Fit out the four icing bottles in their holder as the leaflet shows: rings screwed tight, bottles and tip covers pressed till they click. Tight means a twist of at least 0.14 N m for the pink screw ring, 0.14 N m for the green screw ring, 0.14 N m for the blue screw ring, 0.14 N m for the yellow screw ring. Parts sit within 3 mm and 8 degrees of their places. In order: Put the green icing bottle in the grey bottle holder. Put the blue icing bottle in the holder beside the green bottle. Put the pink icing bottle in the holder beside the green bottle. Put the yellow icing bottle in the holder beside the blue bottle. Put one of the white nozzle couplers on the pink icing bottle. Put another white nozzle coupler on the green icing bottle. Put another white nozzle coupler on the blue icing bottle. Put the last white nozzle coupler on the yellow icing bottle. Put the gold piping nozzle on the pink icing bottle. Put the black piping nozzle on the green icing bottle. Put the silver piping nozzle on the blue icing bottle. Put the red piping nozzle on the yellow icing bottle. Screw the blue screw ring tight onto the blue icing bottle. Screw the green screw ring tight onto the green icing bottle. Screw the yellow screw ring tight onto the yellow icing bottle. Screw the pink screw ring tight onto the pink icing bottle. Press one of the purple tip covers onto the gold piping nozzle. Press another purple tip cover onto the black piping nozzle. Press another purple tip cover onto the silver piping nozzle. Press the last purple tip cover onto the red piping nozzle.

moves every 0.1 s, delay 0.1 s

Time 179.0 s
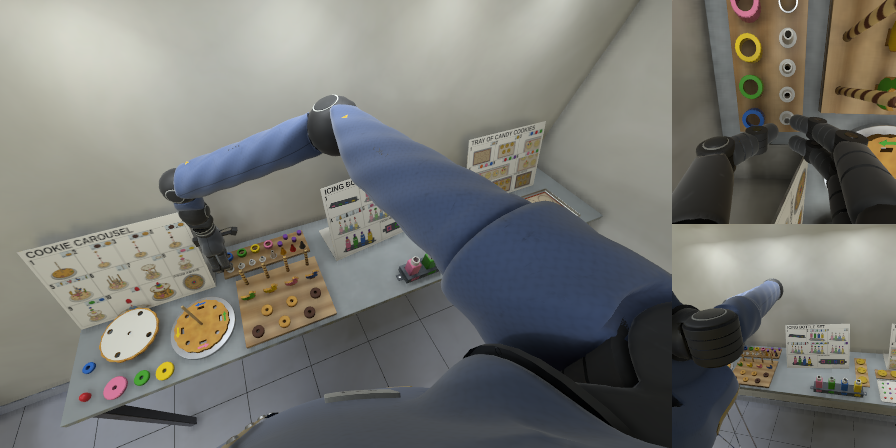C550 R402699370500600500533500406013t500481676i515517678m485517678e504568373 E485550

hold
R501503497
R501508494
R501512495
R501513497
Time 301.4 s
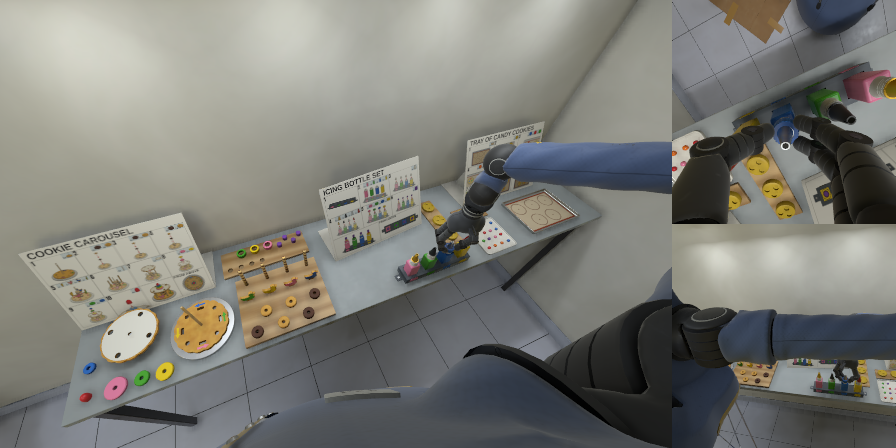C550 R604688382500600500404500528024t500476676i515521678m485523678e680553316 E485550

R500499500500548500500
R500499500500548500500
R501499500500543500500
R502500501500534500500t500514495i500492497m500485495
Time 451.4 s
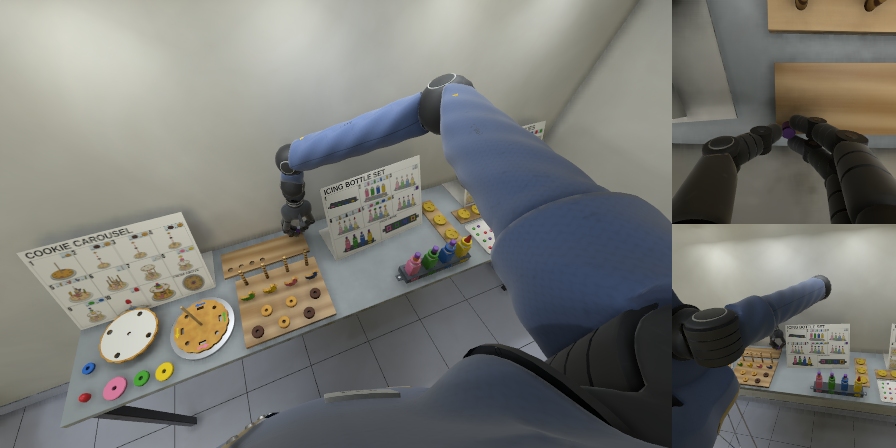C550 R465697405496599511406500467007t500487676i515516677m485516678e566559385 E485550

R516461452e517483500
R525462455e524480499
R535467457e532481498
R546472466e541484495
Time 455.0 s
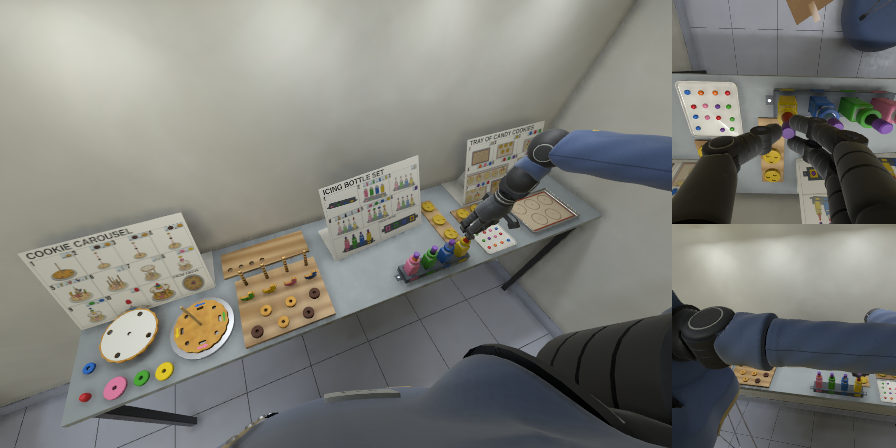C550 R622675390497599511406500467007t500487676i515516677m485515678e688549299 E485550

R497499499
hold
hold
hold
R501504499t500512495i500492497m500489496
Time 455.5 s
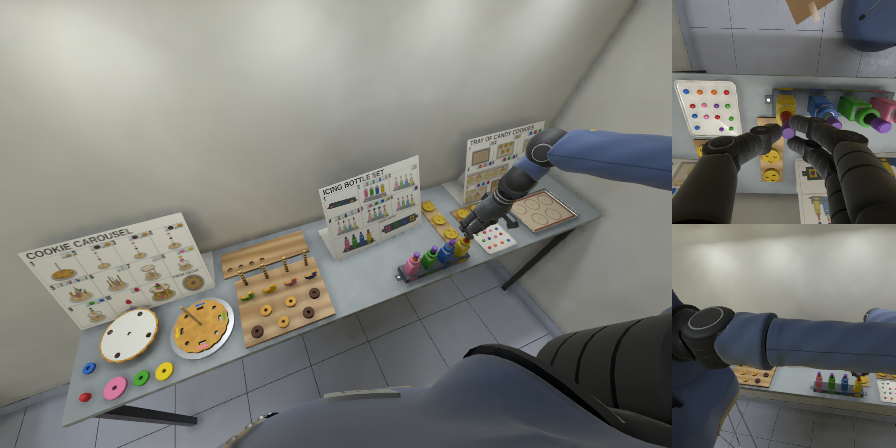C550 R622675390497599511406500467007t500487676i515516677m485515678e688549299 E485550

R502509499t500517492i500487496m500485494
R502512499t500518491i500487495m500484493
R501511499
R500510498t500517492
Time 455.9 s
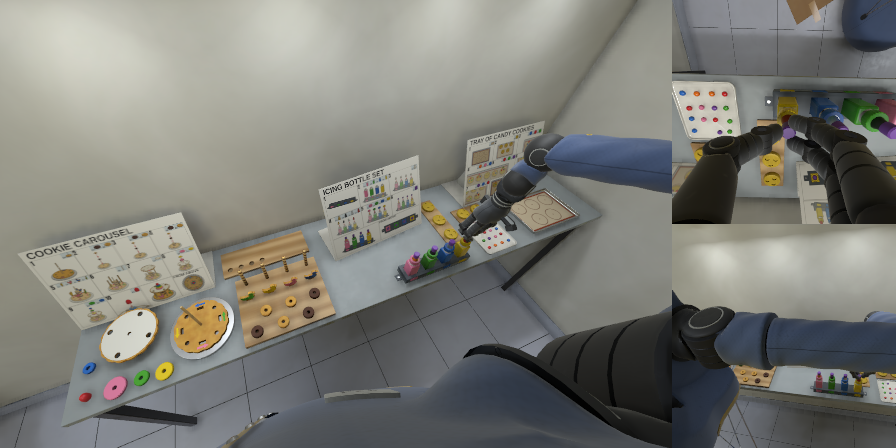C550 R622680390497599510406500467004t500488676i515515677m485514677e687549301 E485550

R499509498m500485494
R500509498
Rt500517492i500488496m500487496
R500507498
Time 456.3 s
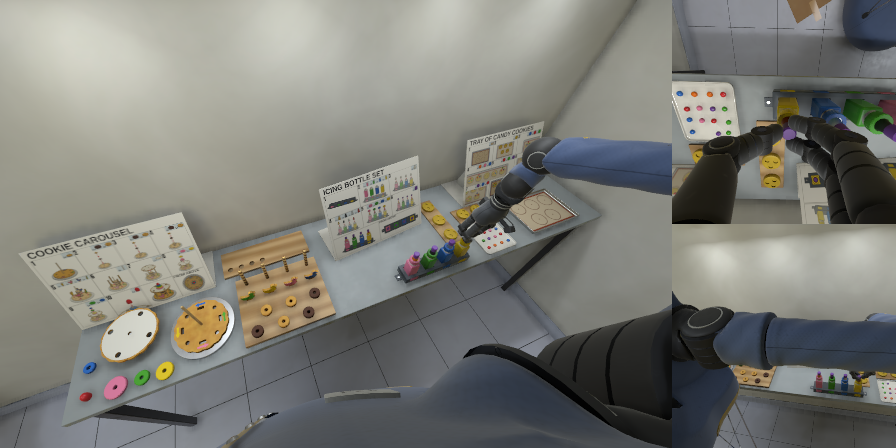C550 R623681391496599511406500467003t500488675i515515676m485514677e688549302 E485550

hold
R500506498
R500503498
R500500498
R500498498
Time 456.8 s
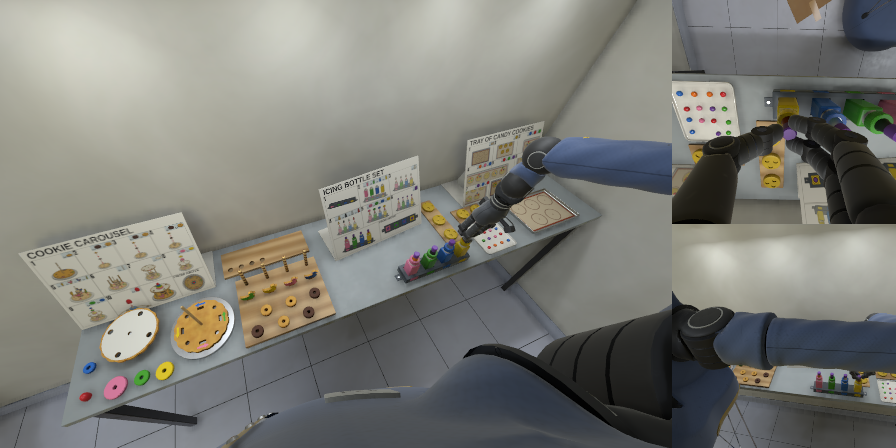C550 R622681391497599510406500467003t500489675i515515677m485514678e688549301 E485550

R499495498
R499495498501500500500
Rt500514494i500488496m500488495
Rt500516493i500487495m500487494
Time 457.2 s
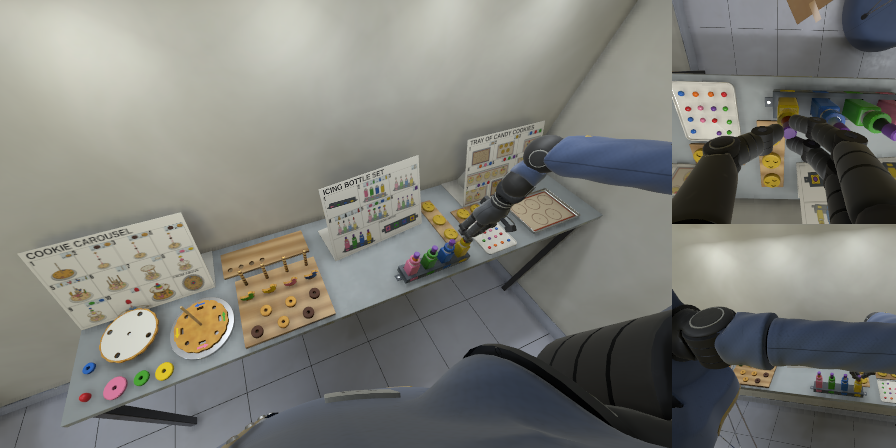C550 R622680390497599511406500467004t500489675i515516677m485514678e688549300 E485550

Rt500517492i500486495m500486494
Rt500513494i500490496m500490495
Rt500504498i500496499m500496499
Rt500499500i500501500m500501500
Rt500498500i500502500m500502500
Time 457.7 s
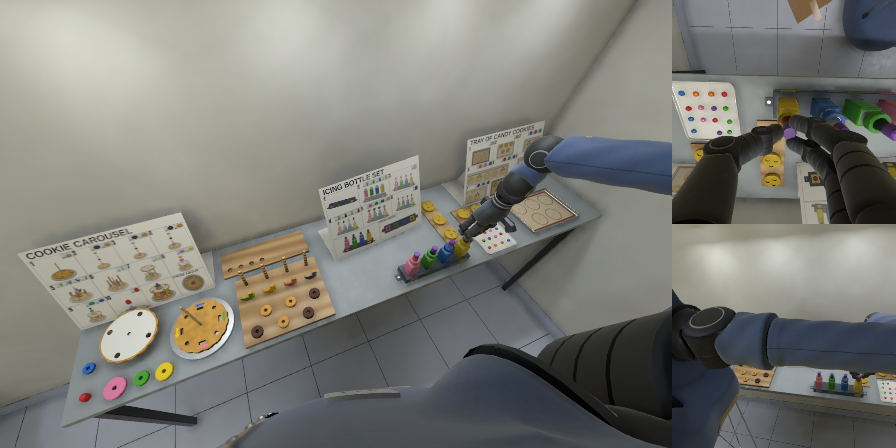C550 R622680390497599511406500467005t500488676i515516678m485515678e688549300 E485550

Rt500497500i500503500m500503500
Rt500496500i500504500m500504500
Rt500491500i500508500m500507499
Ri500509500m500507499
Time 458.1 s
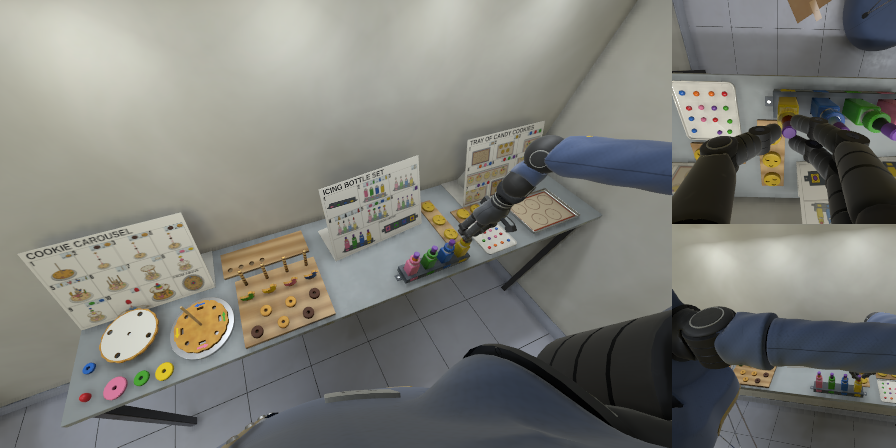C550 R622679390497599511406500467015t500482676i515521678m485519679e688549300 E485550

Ri500504500m500504499
Ri500499500m500501500
Rt500499500
hold
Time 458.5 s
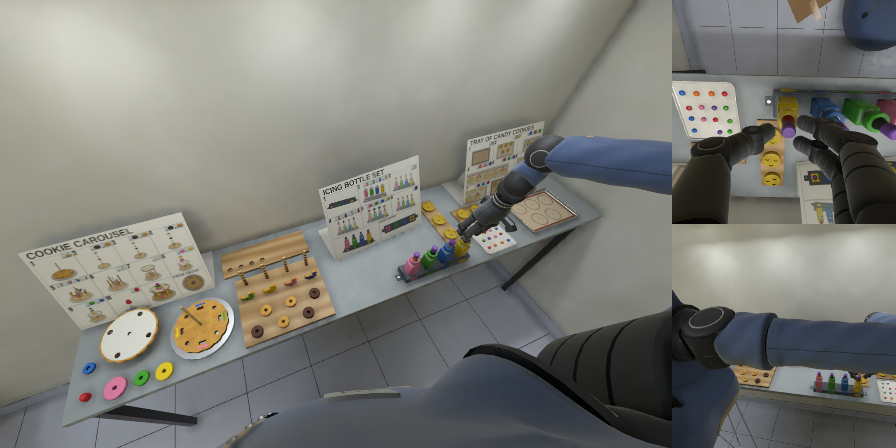C550 R622679390496599511406500467024t500477676i515524678m485523678e688549300 E485550

hold
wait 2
R500499498
hold
hold
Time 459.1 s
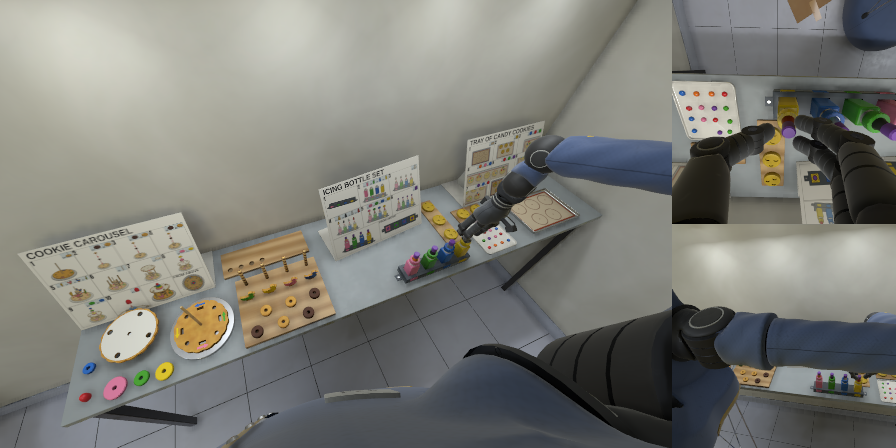C550 R622679390496599511406500467024t500477676i515523678m485523678e688549299 E485550

hold
R499489499t500490500i500509500m500509500
R499476500t500486500i500513500m500513500
R494461504m500511500
R488453508
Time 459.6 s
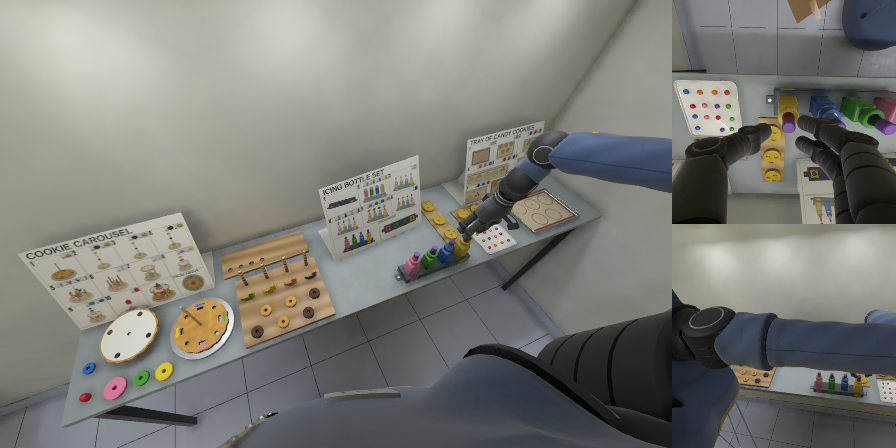C550 R622670391496599512406500467046t500465676i515533678m485533678e689549297 E485550

R487460511
R489474510499500500500m500501500
R493487506
hold
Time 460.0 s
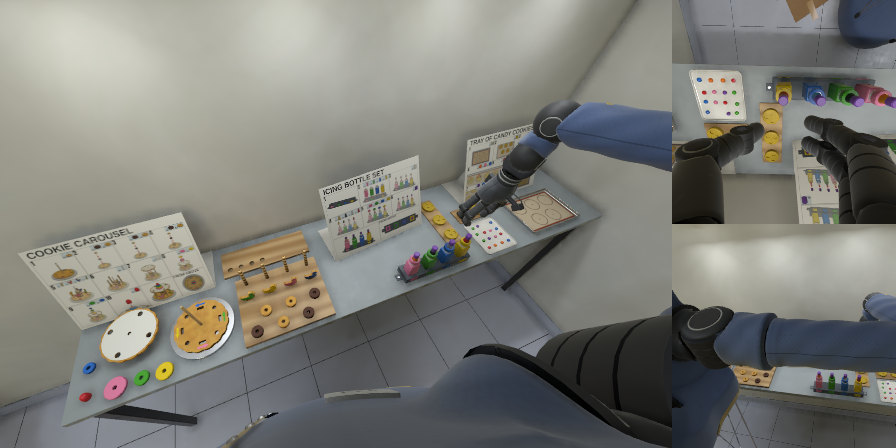C550 R617658395496599511406500467050t500463676i515536678m485535678e688547300 E485550

hold
hold
Re495496509
hold
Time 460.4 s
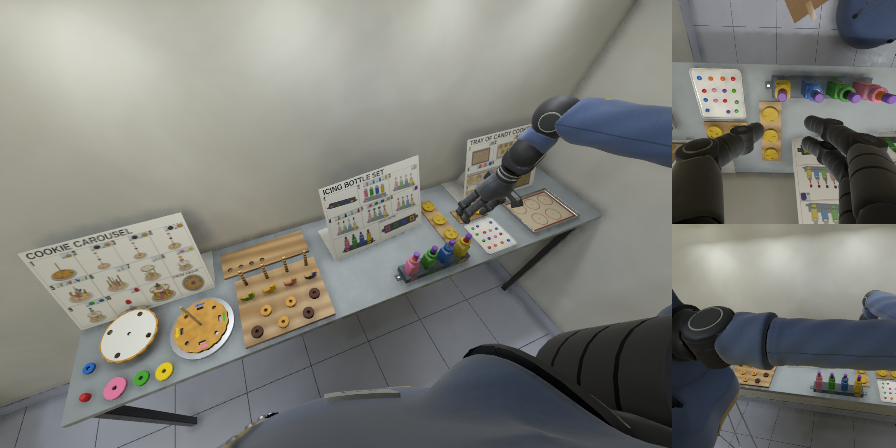C550 R617658395496599511406500467050t500463676i515536678m485535678e687546301 E485550

hold
hold
hold
hold
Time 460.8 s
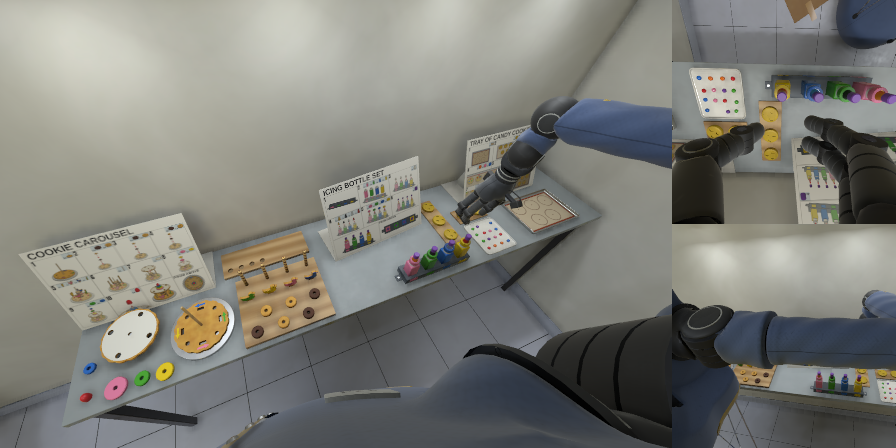C550 R617659395496599511406500467050t500463676i515536678m485535678e687547301 E485550

hold
hold
hold
hold
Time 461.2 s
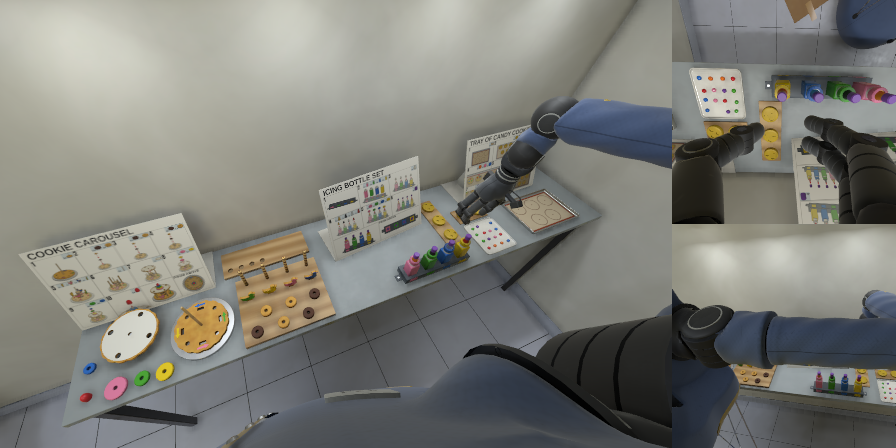C550 R617659395496599511406500467050t500463676i515536678m485535678e687547301 E485550

hold
hold
hold
hold
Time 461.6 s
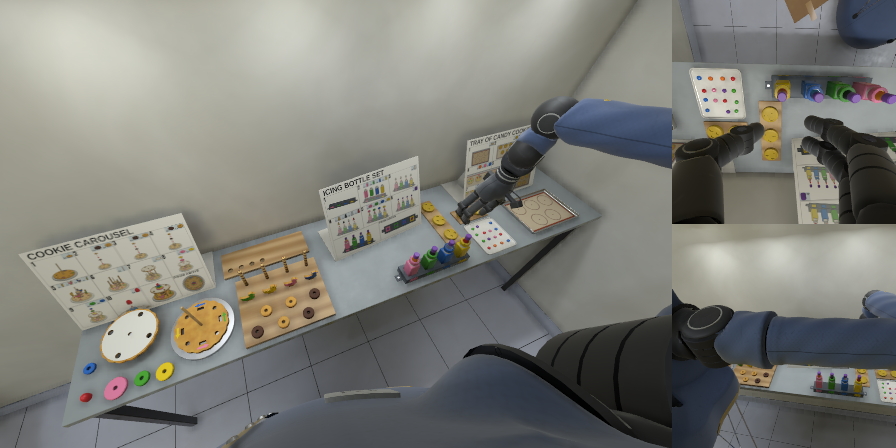C550 R617659395496599511406500467050t500463676i515536678m485535678e687547301 E485550

done
